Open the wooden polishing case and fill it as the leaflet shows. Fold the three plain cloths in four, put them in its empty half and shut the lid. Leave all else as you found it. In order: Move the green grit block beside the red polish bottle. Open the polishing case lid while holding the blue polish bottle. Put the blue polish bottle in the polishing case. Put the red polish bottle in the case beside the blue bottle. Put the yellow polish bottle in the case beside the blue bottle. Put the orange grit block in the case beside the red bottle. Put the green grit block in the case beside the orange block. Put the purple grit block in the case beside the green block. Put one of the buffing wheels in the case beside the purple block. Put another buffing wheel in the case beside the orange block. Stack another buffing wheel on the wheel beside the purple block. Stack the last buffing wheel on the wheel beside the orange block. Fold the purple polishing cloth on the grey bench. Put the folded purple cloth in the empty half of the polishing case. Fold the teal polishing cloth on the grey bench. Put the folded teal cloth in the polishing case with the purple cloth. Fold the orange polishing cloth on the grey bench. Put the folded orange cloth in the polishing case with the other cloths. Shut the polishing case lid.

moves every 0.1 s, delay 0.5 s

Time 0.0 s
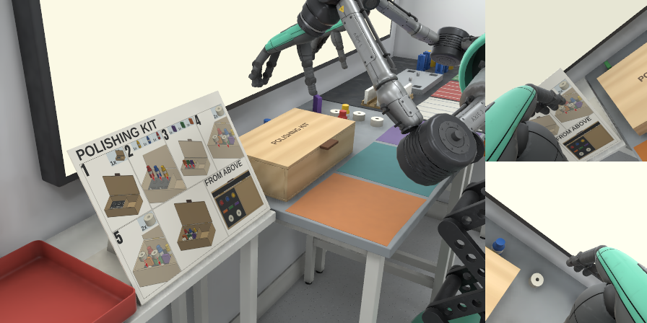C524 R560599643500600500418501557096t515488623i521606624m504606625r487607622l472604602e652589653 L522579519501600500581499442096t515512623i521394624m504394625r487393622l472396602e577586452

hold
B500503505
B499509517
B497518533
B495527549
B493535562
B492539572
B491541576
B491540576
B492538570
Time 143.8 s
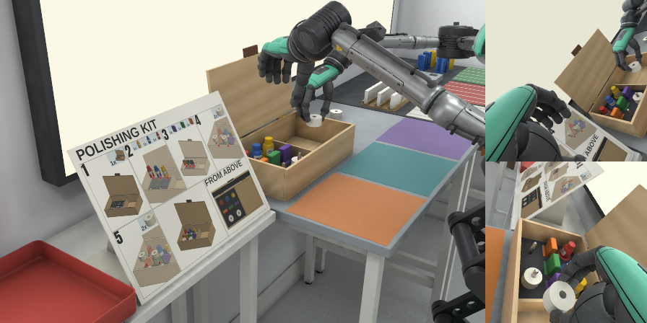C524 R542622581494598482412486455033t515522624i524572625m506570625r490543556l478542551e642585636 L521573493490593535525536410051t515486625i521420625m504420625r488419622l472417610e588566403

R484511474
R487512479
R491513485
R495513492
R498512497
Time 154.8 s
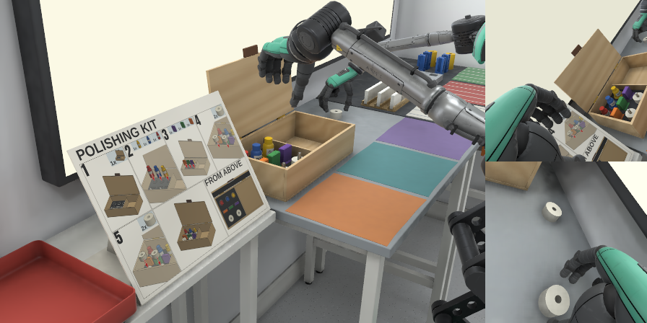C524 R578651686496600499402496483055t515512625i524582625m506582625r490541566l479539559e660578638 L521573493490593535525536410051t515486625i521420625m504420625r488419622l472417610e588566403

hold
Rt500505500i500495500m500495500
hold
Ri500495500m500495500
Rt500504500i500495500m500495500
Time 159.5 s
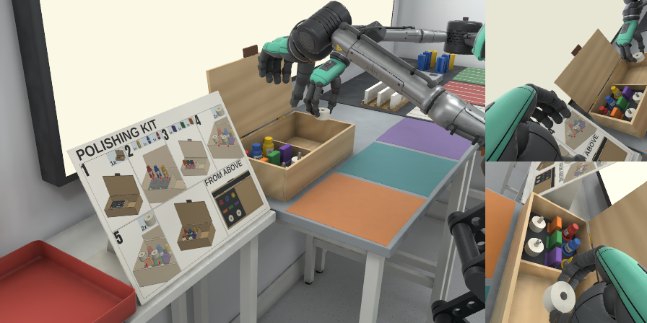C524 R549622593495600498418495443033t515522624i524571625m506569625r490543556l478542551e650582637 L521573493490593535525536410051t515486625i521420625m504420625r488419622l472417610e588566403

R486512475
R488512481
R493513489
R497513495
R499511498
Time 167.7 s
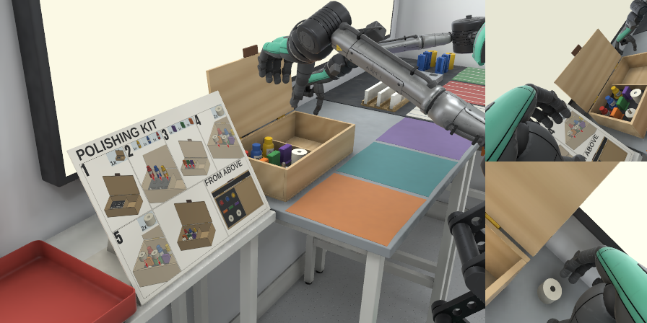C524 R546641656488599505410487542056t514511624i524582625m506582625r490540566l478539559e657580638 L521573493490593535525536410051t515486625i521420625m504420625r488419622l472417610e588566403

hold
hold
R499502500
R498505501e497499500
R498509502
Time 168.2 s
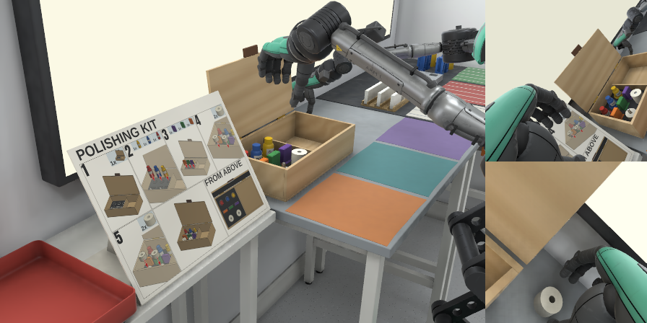C524 R542644658487599506410486542056t514511624i524582625m506582625r490540566l478539559e653585637 L521573493490593535525536410051t515486625i521420625m504420625r488419622l472417610e588566403

R497510503
R497512501
R498511501t501501500
R499510500
R500509500t500502500i500499500l501500500
R500507500t500501500i499500500
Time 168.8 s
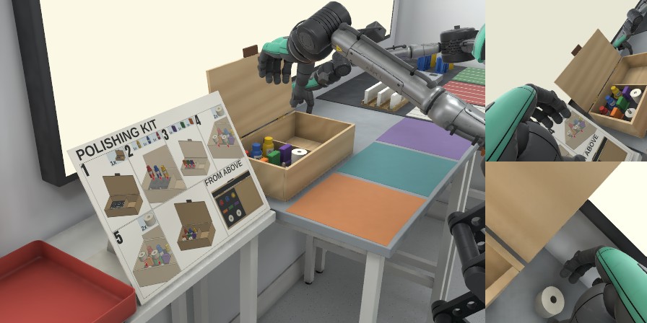C524 R540648659487599506410486542056t514511624i524582625m506582625r490540566l478539559e652585637 L521573493490593535525536410051t515486625i521420625m504420625r488419622l472417610e588566403

R500505501
hold
hold
hold
Rt500505500i501495500m500495500
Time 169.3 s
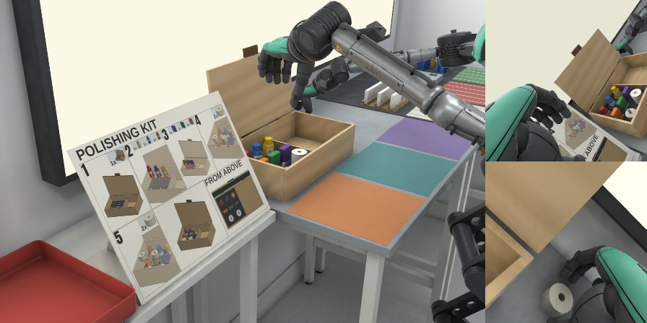C524 R540652659487599506410486542054t515512625i524581625m506582625r490540566l479539559e650588636 L521573493490593535525536410051t515486625i521420625m504420625r488419622l472417610e588566403

hold
Rm500495500
Rt500504500i500495500m500495500
Rt500504500i500495500m500495500
Rt500504500i500495500m500495500
Rt500504500i500495500m500495500
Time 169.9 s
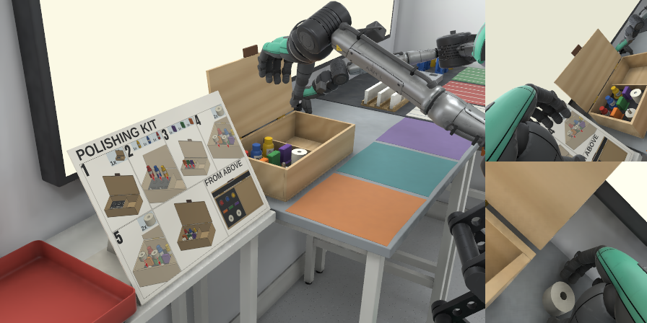C524 R540653659487599506410486542046t515516625i524577625m506578625r490540566l479539559e650588636 L521573493490593535525536410051t515486625i521420625m504420625r488419622l472417610e588566403

Rt500504500i500495500m500495500
Rt500500499i499500500m500495500
Rt500503500i499499500m500499500
Rt501508498i499497499m500499499r500500499l500500499
Rt501513498i500495499m500498499r500500497l500500497
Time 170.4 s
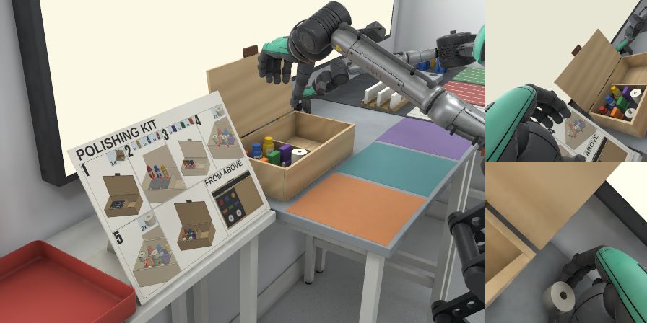C524 R540653659487599506410486542037t515520625i524572625m506571625r490540566l479539559e650588636 L521573493490593535525536410051t515486625i521420625m504420625r488419622l472417610e588566403

Rt500510498i500496499l501500497
Ri500495499m500496499r500500497
Rr500500497l501501498
Rt501509499m500495499l500500498
Rr500500497l500500498
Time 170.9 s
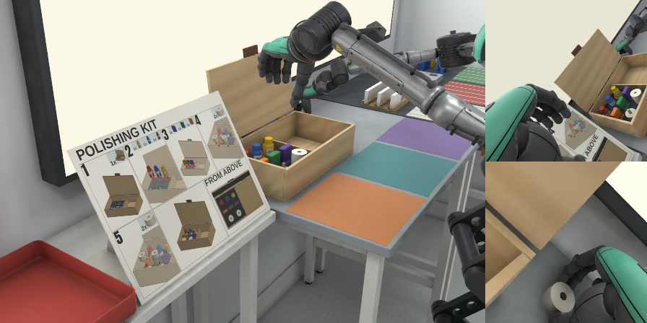C524 R540653659487599506410486542034t515522624i524571625m506570625r490540564l479539558e650588636 L521573493490593535525536410051t515486625i521420625m504420625r488419622l472417610e588566403

R501499499i499494499r500500497l500500498
R503495498t501510498l500501498
R507489496r500501497l500501498
R512482494t501511498m500496498
R515478491m500495498l500501499
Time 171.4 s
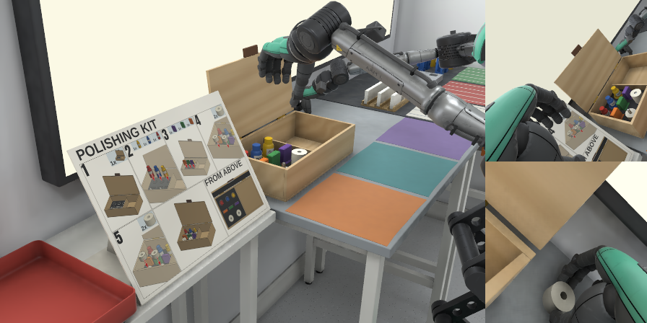C524 R540653659487599506410486542034t515521624i524571625m506570625r490540561l479539555e650588636 L521573493490593535525536410051t515486625i521420625m504420625r488419622l472417610e588566403

R517474488500497500500t501512498r499501499l500501499
R519473484500492500500
R521473481500487500500t502512498i499494499r500501499l500501499
R522474478500483500500r500501499
R522474476500481499500
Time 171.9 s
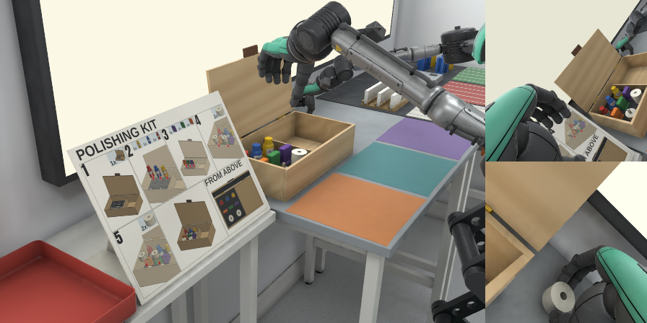C524 R545646656487599506410485542033t515521624i524570625m506569625r490541557l479541552e655583638 L521573493490593535525536410051t515486625i521420625m504420625r488419622l472417610e588566403

R522473475500480499500
R521473475499480500500
R519474473499480500500
R509480466499482500500
R497487458500484500500
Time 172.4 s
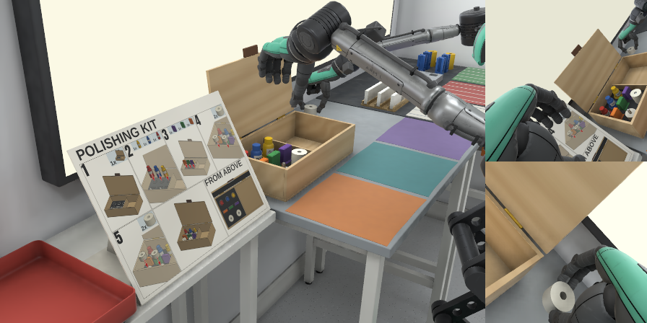C524 R554634647486599504403485521033t516522625i524570625m506569625r490542556l478542551e667569639 L521573493490593535525536410051t515486625i521420625m504420625r488419622l472417610e588566403

R485494451500486500500
R479497447500487500500
R476498445499488500500
R476498445499488500500
R476499445500488501500
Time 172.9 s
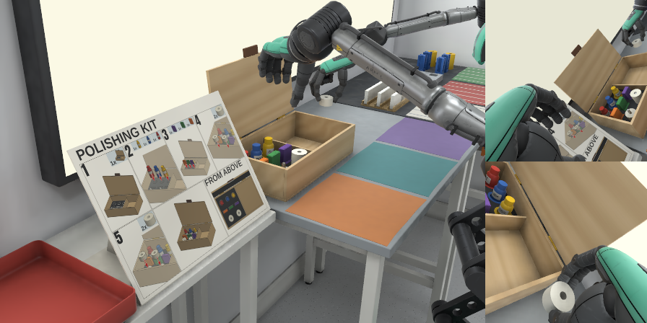C524 R559623629485599499402485488033t516522625i524570625m506569625r490542556l478542551e673560637 L521573493490593535525536410051t515486625i521420625m504420625r488419622l472417610e588566403

R477499445500488501500e462534496
R477498445500488501500
R477498445500488500500
R477500445500488500500
R476500446500488500500
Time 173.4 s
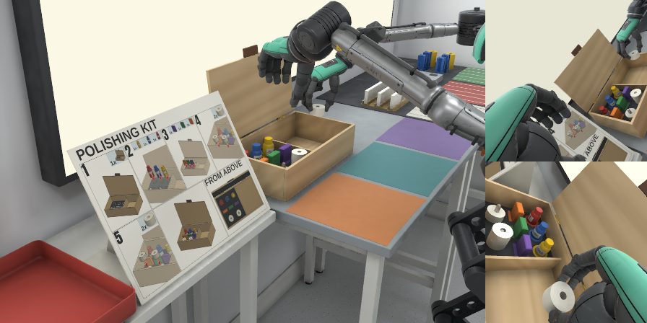C524 R549622604486599496406485470033t516522625i524570625m507569625r490542556l478542551e659576639 L521573493490593535525536410051t515486625i521420625m504420625r488419622l472417610e588566403

R478502451500491500500t500512498r500501500
R479505458500494501500
R481508465
R482510469
R485512473
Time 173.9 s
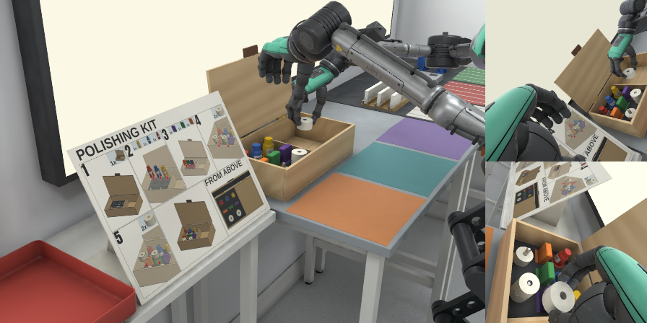C524 R536622574487599493415485449033t516522625i524570625m507569625r490542556l478542551e637591632 L521573493490593535525536410051t515486625i521420625m504420625r488419622l472417610e588566403

R487512479
R492513487
R496513494
R499512498500500500500
R500509499
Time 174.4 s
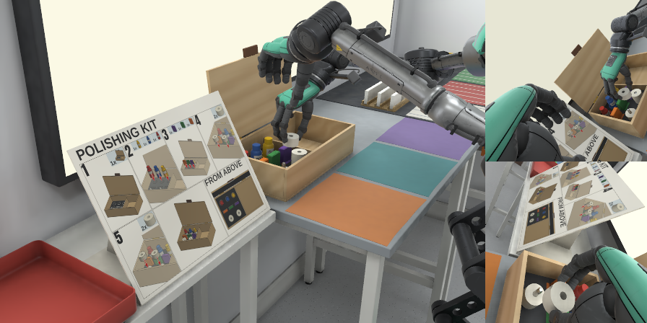C524 R527627558487599493417485446033t515522625i524570625m507569625r490543556l478542551e622598622 L521573493490593535525536410051t515486625i521420625m504420625r488419622l472417610e588566403

hold
hold
hold
R500501500
R499502501500500499500
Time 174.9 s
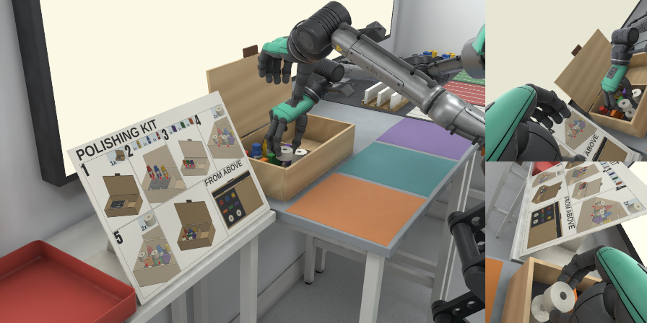C524 R525632555487599493417485446033t515522625i524570625m507569625r490543556l478542551e620601619 L521573493490593535525536410051t515486625i521420625m504420625r488419622l472417610e588566403

R499503501499500498500
R499503501499500498500e498497501
R500504500
R500504501
R500504500
R500505500
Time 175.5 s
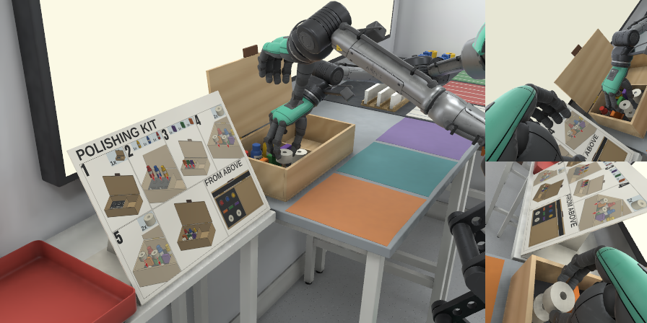C524 R525633555488599492417486446033t515522625i524570625m507569625r490543556l478542551e619601619 L521573493490593535525536410051t515486625i521420625m504420625r488419622l472417610e588566403

R500505500
R500504500
R500503500
R500503500
hold
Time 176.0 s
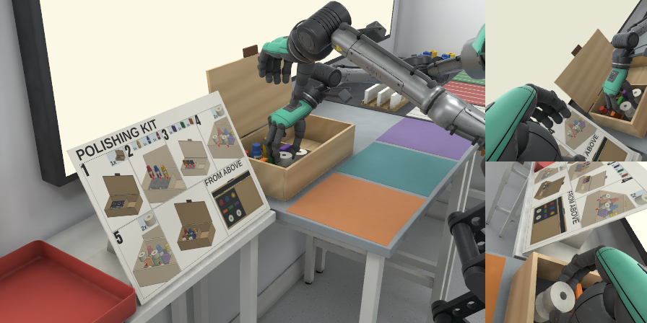C524 R525635555489599492417486446033t515522625i524570625m507569625r490543556l478542551e619601619 L521573493490593535525536410051t515486625i521420625m504420625r488419622l472417610e588566403

hold
hold
R500500500
R500502500
R500504500
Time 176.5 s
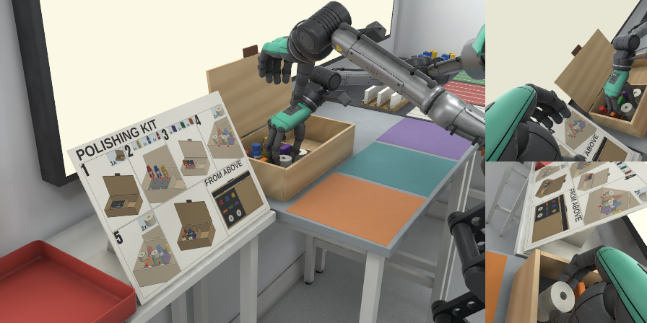C524 R525637555489599492417486446033t515522625i524570625m507569625r490543556l478542551e620602619 L521573493490593535525536410051t515486625i521420625m504420625r488419622l472417610e588566403

R500505500
R500504500
R500503500
hold
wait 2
Rt501506499i499496499m500498499
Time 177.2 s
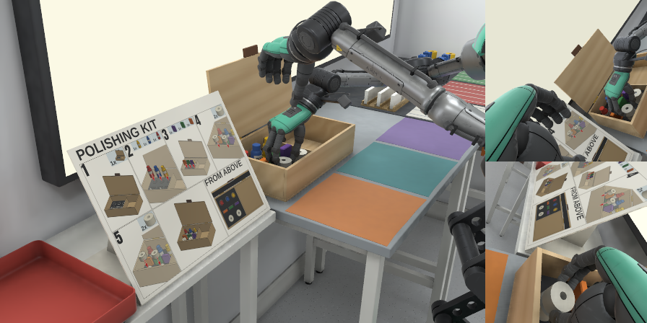C524 R525639555489599492417486446033t515522625i524570625m507569625r490543556l478542551e620602619 L521573493490593535525536410051t515486625i521420625m504420625r488419622l472417610e588566403

Rt500501500i500500501m500499500
Rt500499500i500501500m500501500
Rt500498500i500502500m500502500
Rt500498500i500502500m500503500
Rt500497500i500503500m500503500
Rt500497500i500504500m500505500r500498503l500499503
